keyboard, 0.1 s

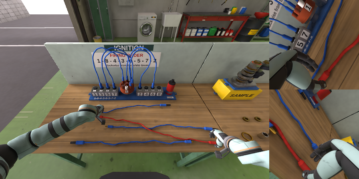R 429 575 186, 19 98 -2, 10 0 100, 33, tips 13 17 104, 17 62 106, 3 62 106. L -226 574 347, -20 98 3, -16 0 -99, 32, tips 13 -17 105, 17 -61 105, 4 -62 105. Base. Head 0 38. Camera 611, 0 70 71, 100 0 0

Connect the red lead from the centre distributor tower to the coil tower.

R> f3 x2 thumb 0 3 0 index 0 -4 0 middle 0 -3 0 L> f3 x1 thumb 0 -3 0 index 0 2 0 middle 0 3 0
